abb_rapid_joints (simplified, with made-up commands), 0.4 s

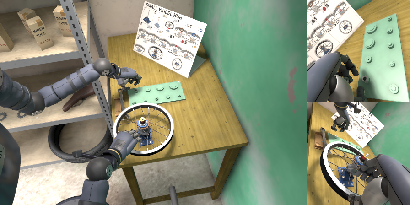R joints 28 11 -68 104 14 -48 20, 404 165 115, 18 29 -94, 50 80 34, 40, tips 15 20 124, 21 75 125, 4 74 126, -12 75 122, -27 77 109. L joints -6 26 22 98 19 -65 13, 454 513 57, 1 1 -100, -88 -48 -2, 13, tips 17 -27 107, 17 -67 108, 6 -44 74, -10 -40 66, -22 -39 60. Torso joints 776. Base. Camera 475 -289 897, 6 63 -77, 98 -17 -6
T_ROB_R: MoveAbsJ [27.7,11.4,-68.2,104.3,13.8,-48.1,19.8], v10, fine, tool0;
T_ROB_R: g_MoveTo 39.8;
T_ROB_R: Set_thumb [14.8,19.6,124.0];
T_ROB_R: Set_index [20.9,74.6,125.3];
T_ROB_R: Set_middle [3.9,74.2,125.5];
T_ROB_R: Set_ring [-12.4,75.0,121.5];
T_ROB_R: Set_little [-27.1,76.9,109.1];
T_ROB_L: MoveAbsJ [-5.5,26.4,22.4,98.2,18.6,-64.8,13.5], v10, fine, tool0;
T_ROB_L: g_MoveTo 13.2;
T_ROB_L: Set_thumb [17.1,-27.0,106.7];
T_ROB_L: Set_index [17.3,-66.7,108.0];
T_ROB_L: Set_middle [6.0,-43.6,74.0];
T_ROB_L: Set_ring [-9.9,-40.3,65.6];
T_ROB_L: Set_little [-21.7,-39.4,59.5];
Set_torso [776.4];
Set_base [0.0,0.0,0.0];

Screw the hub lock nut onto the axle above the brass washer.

T_ROB_R: MoveAbsJ [27.8,11.4,-68.3,104.2,13.9,-48.1,19.8], v10, fine, tool0;
T_ROB_R: g_MoveTo 40.3;
T_ROB_R: Set_thumb [14.9,18.7,124.3];
T_ROB_R: Set_index [20.9,74.8,125.2];
T_ROB_R: Set_middle [4.0,74.0,125.2];
T_ROB_R: Set_ring [-12.3,74.4,121.5];
T_ROB_R: Set_little [-27.1,77.1,109.0];
T_ROB_L: MoveAbsJ [-5.2,25.9,22.1,96.9,17.6,-63.4,13.7], v20, fine, tool0;
T_ROB_L: g_MoveTo 13.5;
T_ROB_L: Set_index [17.2,-66.4,107.9];
T_ROB_L: Set_middle [6.5,-43.5,74.6];
T_ROB_L: Set_ring [-10.0,-40.3,65.7];
T_ROB_L: Set_little [-21.6,-39.4,59.6];
